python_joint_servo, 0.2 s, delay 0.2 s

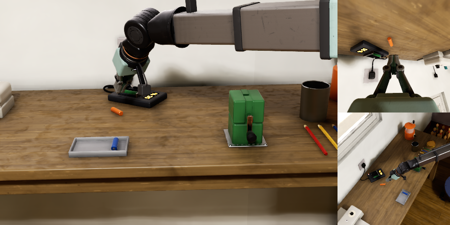R joints -32 83 140 126 -17 -46 30, 807 412 95, 63 14 -76, -18 98 3, 0. Torso joints 621. Base. Camera -298 669 462, 88 -31 -37, -34 -94 -2
arm.servo_j([-0.556, 1.456, 0.140, 0.126, -0.305, -0.807, 0.529])
arm.gripper.move(0.000)
torso.move(0.621)
base.move(0.000, 0.000, 0.000)

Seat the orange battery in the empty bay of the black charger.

arm.servo_j([-0.535, 1.494, 0.161, 0.148, -0.186, -1.031, 0.455])
arm.gripper.move(0.018)
